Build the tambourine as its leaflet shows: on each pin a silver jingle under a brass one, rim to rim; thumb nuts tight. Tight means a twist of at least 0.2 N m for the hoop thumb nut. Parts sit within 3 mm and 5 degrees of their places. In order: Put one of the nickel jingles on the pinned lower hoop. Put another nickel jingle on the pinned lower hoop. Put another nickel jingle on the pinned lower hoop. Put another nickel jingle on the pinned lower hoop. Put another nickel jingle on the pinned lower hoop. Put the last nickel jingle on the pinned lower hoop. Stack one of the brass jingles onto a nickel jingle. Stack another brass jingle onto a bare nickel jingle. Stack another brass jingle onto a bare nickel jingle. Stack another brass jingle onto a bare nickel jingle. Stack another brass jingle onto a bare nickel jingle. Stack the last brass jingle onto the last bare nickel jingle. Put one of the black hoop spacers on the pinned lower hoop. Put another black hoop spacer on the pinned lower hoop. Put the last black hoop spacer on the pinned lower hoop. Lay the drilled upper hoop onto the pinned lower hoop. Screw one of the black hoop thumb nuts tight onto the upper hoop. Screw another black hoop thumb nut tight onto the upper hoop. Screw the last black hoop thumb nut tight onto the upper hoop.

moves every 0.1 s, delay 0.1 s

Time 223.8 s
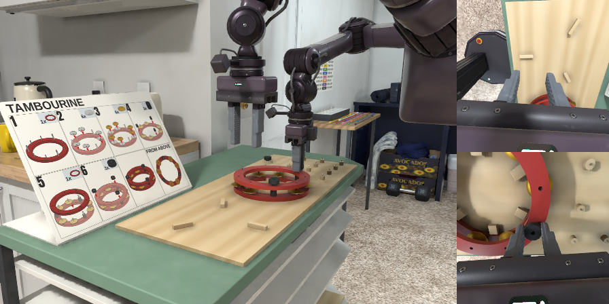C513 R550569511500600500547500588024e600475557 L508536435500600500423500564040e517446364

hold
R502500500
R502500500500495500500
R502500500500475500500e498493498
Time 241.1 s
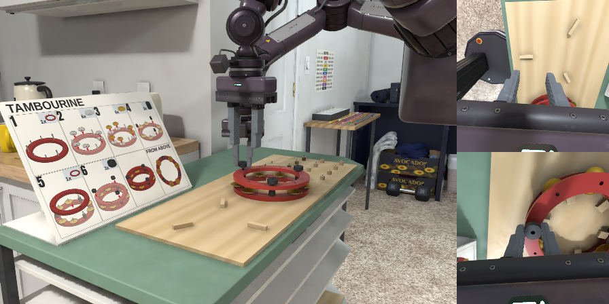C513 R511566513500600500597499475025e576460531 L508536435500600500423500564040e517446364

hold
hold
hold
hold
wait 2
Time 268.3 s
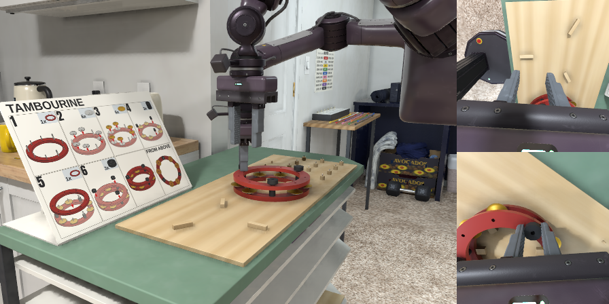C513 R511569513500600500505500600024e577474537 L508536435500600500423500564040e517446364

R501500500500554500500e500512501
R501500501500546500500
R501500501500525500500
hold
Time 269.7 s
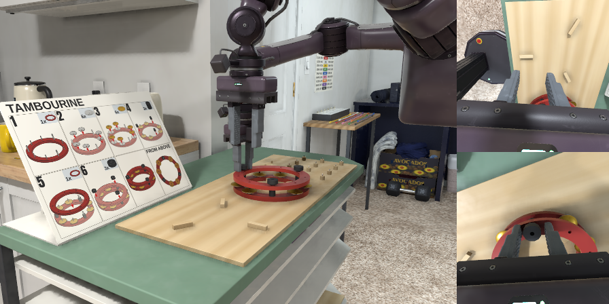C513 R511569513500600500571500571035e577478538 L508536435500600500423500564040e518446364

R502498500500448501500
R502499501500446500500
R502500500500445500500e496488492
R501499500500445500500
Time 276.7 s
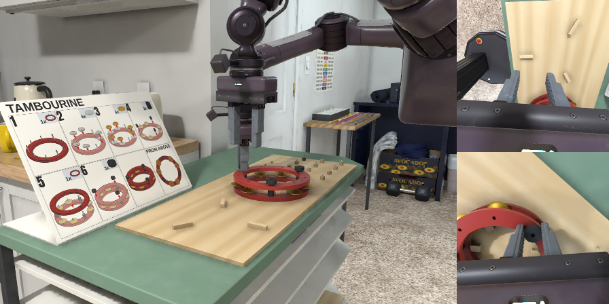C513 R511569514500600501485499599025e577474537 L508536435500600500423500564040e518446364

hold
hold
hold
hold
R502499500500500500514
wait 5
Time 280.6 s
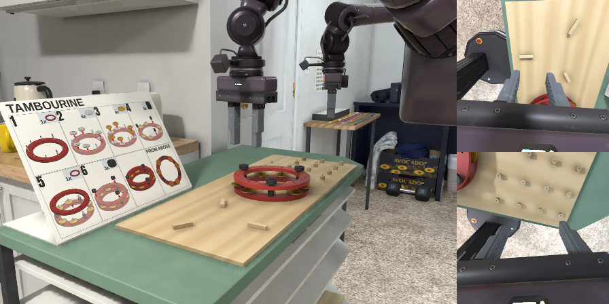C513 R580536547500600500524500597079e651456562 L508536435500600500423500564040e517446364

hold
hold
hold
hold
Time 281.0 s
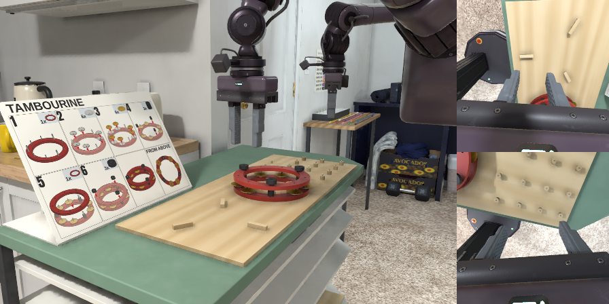C513 R580536547500600500524500597079e651456562 L508536435500600500423500564040e517446364

R501499499
hold
hold
hold
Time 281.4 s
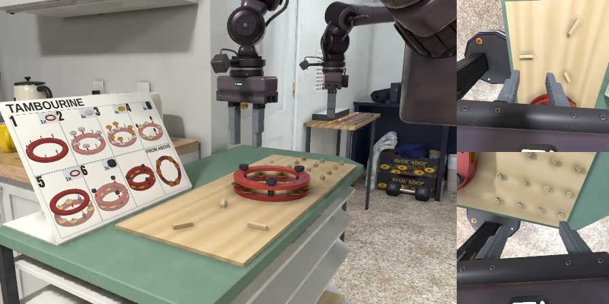C513 R580536547500600500524500597079e651456562 L508536435500600500423500564040e517446364

done
